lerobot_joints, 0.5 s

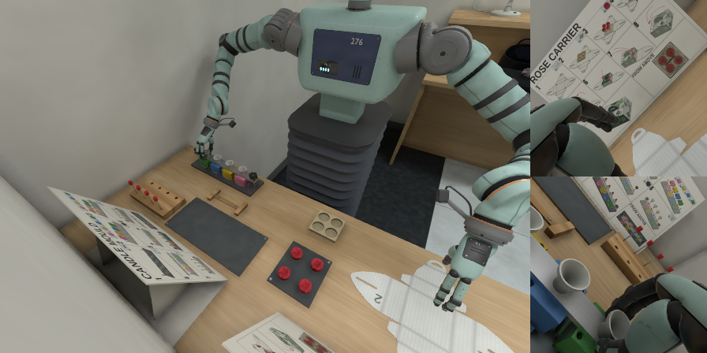R joints -24 74 -19 117 18 -38 73, 290 -434 867, 7 -7 -100, 100 -3 7, 20, tips 13 22 104, 21 55 105, 5 56 105. L joints 9 60 -8 108 68 -75 46, 449 400 982, 0 0 -100, -100 0 0, 81, tips 13 10 103, 18 -89 104, 3 -89 105. Torso joints 360. Base. Camera 813 236 1467, -60 -43 -67, -56 83 -3
{"right_j1.pos": -24.4, "right_j2.pos": 74.2, "right_j3.pos": -19.2, "right_j4.pos": 117.3, "right_j5.pos": 17.8, "right_j6.pos": -37.7, "right_j7.pos": 72.8, "right_grip.pos": 25, "right_thumb_x.pos": 12.8, "right_thumb_y.pos": 22.2, "right_thumb_z.pos": 104.0, "right_index_x.pos": 20.7, "right_index_y.pos": 54.7, "right_index_z.pos": 105.2, "right_middle_x.pos": 5.3, "right_middle_y.pos": 55.5, "right_middle_z.pos": 104.8, "left_j1.pos": 8.6, "left_j2.pos": 60.4, "left_j3.pos": -8.5, "left_j4.pos": 107.9, "left_j5.pos": 68.1, "left_j6.pos": -75.4, "left_j7.pos": 46.1, "left_grip.pos": 100, "left_thumb_x.pos": 12.7, "left_thumb_y.pos": 10.3, "left_thumb_z.pos": 103.3, "left_index_x.pos": 17.8, "left_index_y.pos": -89.0, "left_index_z.pos": 104.3, "left_middle_x.pos": 3.4, "left_middle_y.pos": -89.5, "left_middle_z.pos": 105.3, "t1.pos": 360.2, "forward.pos": 0.0, "left.pos": 0.0, "turn_left.pos": 0.0}

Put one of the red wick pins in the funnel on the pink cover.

{"right_j1.pos": -24.4, "right_j2.pos": 74.2, "right_j3.pos": -19.2, "right_j4.pos": 117.3, "right_j5.pos": 17.8, "right_j6.pos": -37.7, "right_j7.pos": 72.8, "right_grip.pos": 49, "right_thumb_x.pos": 12.8, "right_thumb_y.pos": 13.7, "right_thumb_z.pos": 103.9, "right_index_x.pos": 19.7, "right_index_y.pos": 65.8, "right_index_z.pos": 105.3, "right_middle_x.pos": 5.3, "right_middle_y.pos": 64.7, "right_middle_z.pos": 104.8, "left_j1.pos": 8.6, "left_j2.pos": 60.4, "left_j3.pos": -8.5, "left_j4.pos": 107.9, "left_j5.pos": 68.1, "left_j6.pos": -75.4, "left_j7.pos": 46.0, "left_grip.pos": 100, "left_thumb_x.pos": 12.7, "left_thumb_y.pos": 10.2, "left_thumb_z.pos": 103.3, "left_index_x.pos": 17.8, "left_index_y.pos": -89.0, "left_index_z.pos": 104.3, "left_middle_x.pos": 3.4, "left_middle_y.pos": -89.4, "left_middle_z.pos": 105.3, "t1.pos": 360.2, "forward.pos": 0.0, "left.pos": 0.0, "turn_left.pos": 0.0}
